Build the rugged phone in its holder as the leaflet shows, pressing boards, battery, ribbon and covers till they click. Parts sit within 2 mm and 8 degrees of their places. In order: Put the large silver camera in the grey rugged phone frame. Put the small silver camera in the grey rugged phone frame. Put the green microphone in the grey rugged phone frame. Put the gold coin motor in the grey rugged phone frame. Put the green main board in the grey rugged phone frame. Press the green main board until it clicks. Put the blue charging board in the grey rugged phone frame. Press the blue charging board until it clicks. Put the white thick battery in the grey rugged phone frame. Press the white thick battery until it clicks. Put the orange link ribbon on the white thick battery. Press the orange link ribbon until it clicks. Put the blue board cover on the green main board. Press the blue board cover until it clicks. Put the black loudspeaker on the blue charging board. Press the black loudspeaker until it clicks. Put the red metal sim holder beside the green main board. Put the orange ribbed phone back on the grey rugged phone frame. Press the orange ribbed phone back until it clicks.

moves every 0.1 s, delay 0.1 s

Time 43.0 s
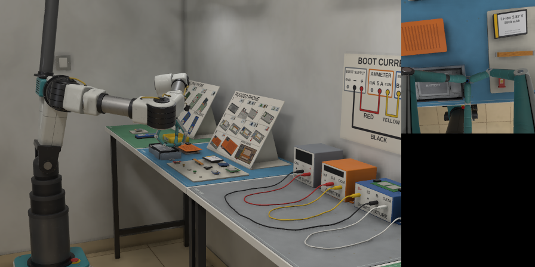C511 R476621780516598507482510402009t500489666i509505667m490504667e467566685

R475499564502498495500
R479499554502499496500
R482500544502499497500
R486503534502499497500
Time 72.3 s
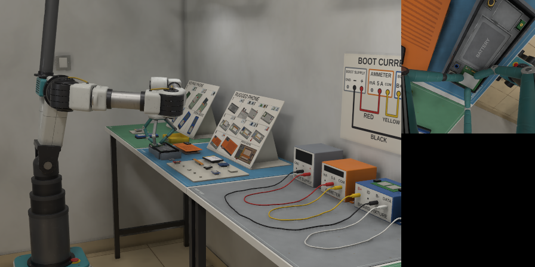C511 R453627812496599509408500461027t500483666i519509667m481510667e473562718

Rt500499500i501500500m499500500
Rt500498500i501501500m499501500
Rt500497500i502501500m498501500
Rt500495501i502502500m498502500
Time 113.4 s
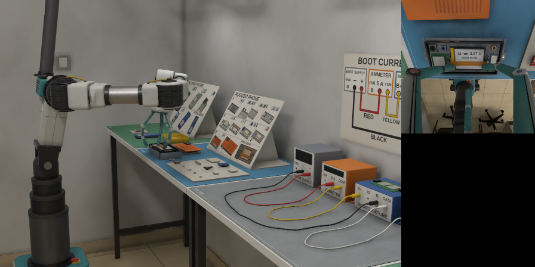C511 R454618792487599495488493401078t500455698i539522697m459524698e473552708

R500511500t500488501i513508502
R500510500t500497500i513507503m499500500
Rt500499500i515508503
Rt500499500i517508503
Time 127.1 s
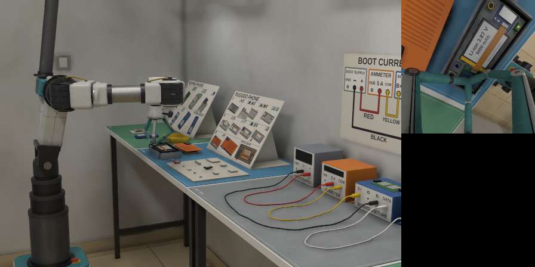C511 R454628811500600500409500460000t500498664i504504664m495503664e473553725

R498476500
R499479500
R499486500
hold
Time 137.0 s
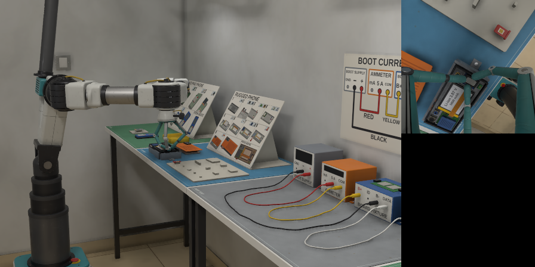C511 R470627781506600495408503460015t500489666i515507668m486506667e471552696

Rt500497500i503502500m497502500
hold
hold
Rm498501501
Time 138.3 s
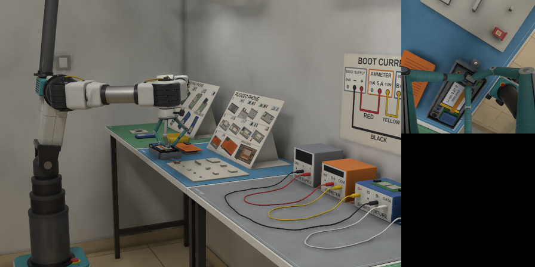C511 R470623781506600495408504460022t500483667i515508668m485509668e471550696

hold
R499499501499495500500t500505500i495498500m504498500
R499499500498488501500
R498500500497475502500t500505500i495498500m504498500
R498500500496464504500t500505500i495497500m504497500
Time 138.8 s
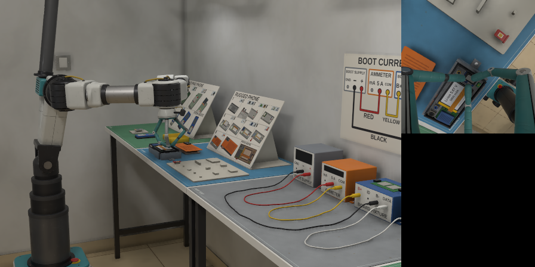C511 R470623781506600494412502452014t500487667i511507668m488507668e471550697

R497500500494451505500t500505500i496497500m504497500
R497500501493443506500t500505500i496497500m504497500e502497509
R496500500492439506500t500505500i495497500m505498500
R497500500493439506500t500505500m505498500
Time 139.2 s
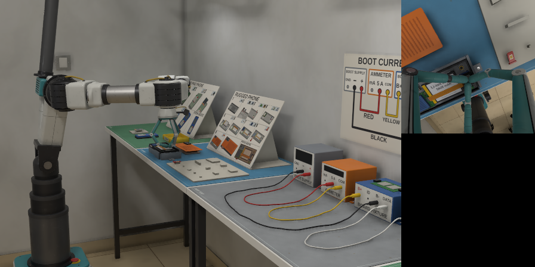C511 R469624781504599490456493410002t500493667i506503668m493504668e472550699

R496501500493443505500m505498500
R497502500494450505500t500503498i496497497m504498498
R497503500495463503500t500503498i495497497m504497497
R498504500497476502500
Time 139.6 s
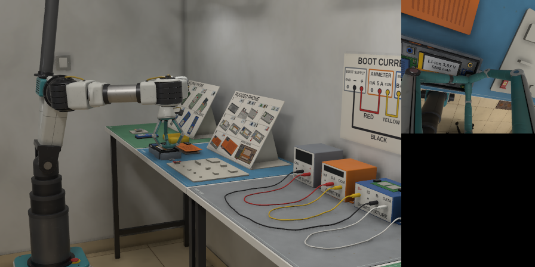C511 R469625780506599485523484404000t500495668i505503669m495503669e472550703

R498507500499488501500t500504498i495497497
R498509500500495501500
R499510500
R499510500t500506497i491495495m508495495
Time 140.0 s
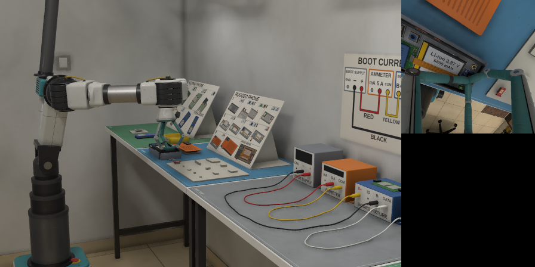C511 R468627780507599484539483409000t500496667i505503668m494504668e473550703

R499511500t500514491i481489487m518489487
R499511499t500521485i473484479m526484479
R499511499t500521485i473483479m526483479
R499509499t500519487i474483481m525484481
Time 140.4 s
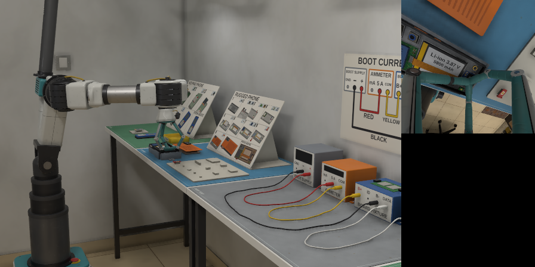C511 R468628780507599485539483409000t500499663i504504665m496504665e473551703

R499504499m525484482
R499499499
R499491499e499492499
R499483499
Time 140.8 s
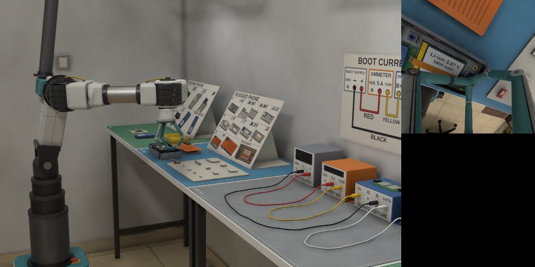C511 R468628780506599485539483409000t500499664i504504666m496504665e473551703

R498477500i473484480
R498478500t500519486
R499485501t500515489i478487484m521487485
Rt500511493i483490489m516490490
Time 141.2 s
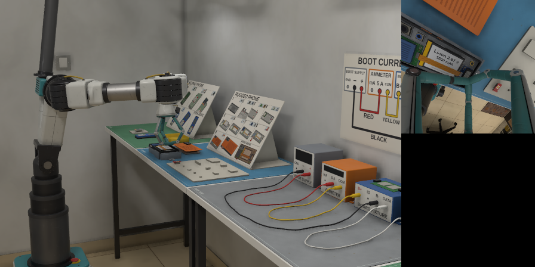C511 R468621780507599484538483409000t500498664i504503666m496503666e472547703

Rt500506496i488493494m511494494
Rt500501499i494497498m505497498
Rt500499501i498499500m501500500
Rt500499500
hold
Ri497499498
R499500500
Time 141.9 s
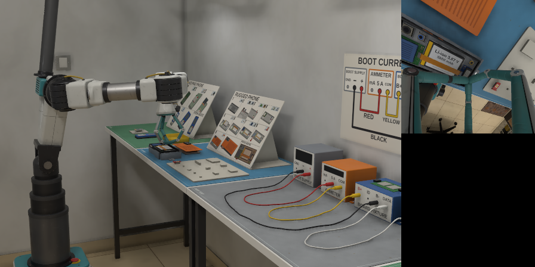C511 R468620780507599484538483409000t500495666i505504668m495504668e472546703

hold
Rm503499499
Rt500502500
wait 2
R499499498500496500500t500500499i498500498m501500499
R501500494501491500500t500494500i504503500m496503500
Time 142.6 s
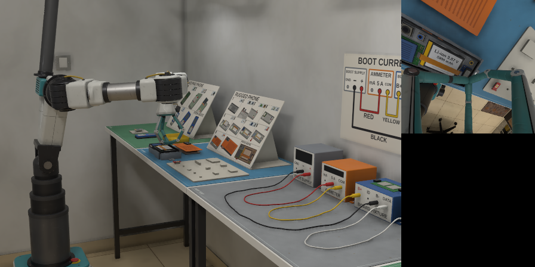C511 R468620780507599484539483409000t500495666i505504668m495504668e472547703

R502500488502482500500t500487500i510507500m491506500
R504500481502472500500t500486501i511507501m489507501
R505499475502461500500t500492501i508505500
R507499469502453499500i503501500m497501500
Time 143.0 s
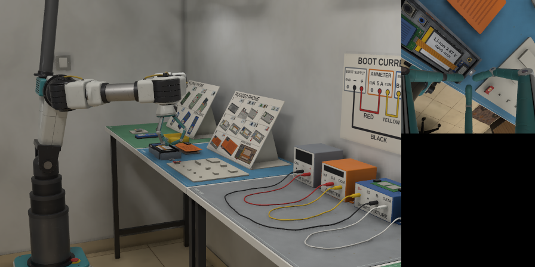C511 R470621775510599489561485422024t500481667i515511669m485510668e471547697

R508499465502448498500
R508499463501446497500
R508501464500446495500i500499499e473503440
R507504466499447494500e470504443
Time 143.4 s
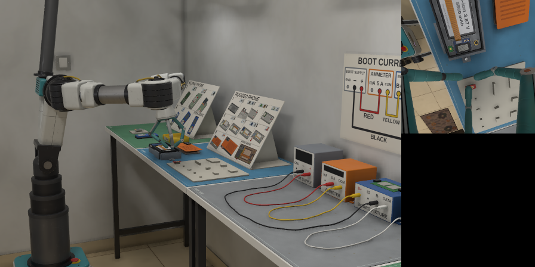C511 R474621763517599500595484474026t500481667i516511668m484511668e465548677

R507513470498453493500t500501500e471507451
R505520475497461493500i500499500m500499499
R503522483498473495500
R502518489499482496500
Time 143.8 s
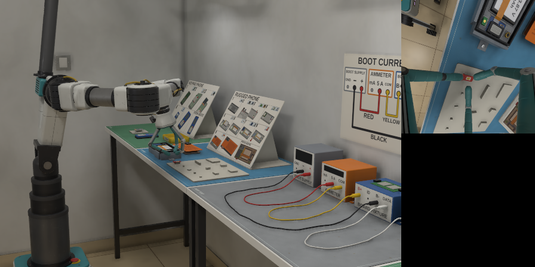C511 R477626753522597509593476528025t500482667i516510667m484510668e455550660

R501510495499491498500
hold
hold
hold
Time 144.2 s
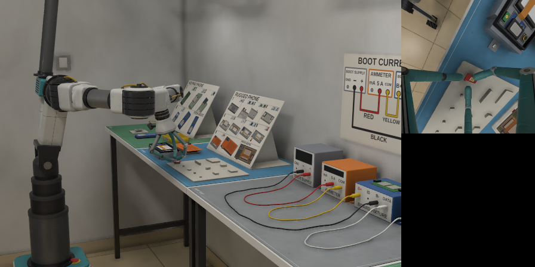C511 R478630751524597510588474539025t500482667i516509667m484510667e452552656

hold
R498503500
R498507501
R498508500
R499506501
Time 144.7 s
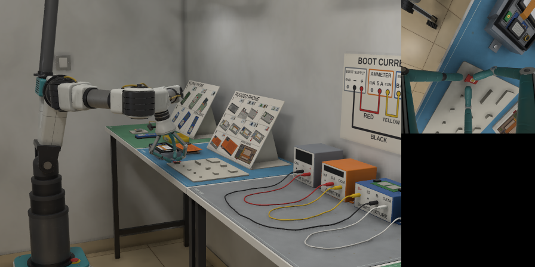C511 R477631751523597510589474539025t500482667i516509667m484510667e452553656

hold
hold
hold
Rt500502500i498499500m502499500
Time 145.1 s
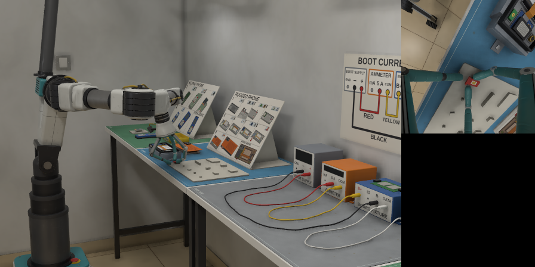C511 R477633751524597510589474539025t500482667i516509667m484510667e452553656

Rt500505500i496498500m504498500
Ri496498500
R499499500t500505500i496498500m504498500
Rt500504500i499500500m500500501
Rt500504501i500500499
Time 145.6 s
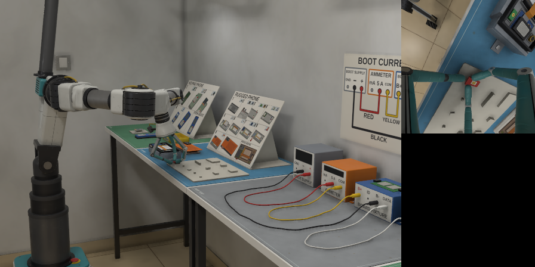C511 R477633751524597510589474539016t500487667i513507668m487508668e452553656

Rt500504501i500501500m499500500
Rt500505500
Rt500506499
Rt500501499i499499499m502499499
